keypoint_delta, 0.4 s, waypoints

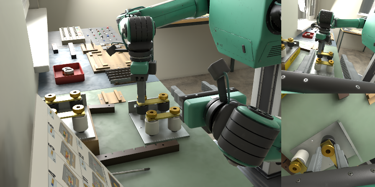R -8 417 884, 0 100 -1, 12 1 99, 28. L 97 273 604, -27 5 96, 96 -1 27, 58. Base. Camera 504, -1 42 91, 100 3 0

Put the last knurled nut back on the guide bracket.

R499503501488500537512500462 L500500500 B500500500
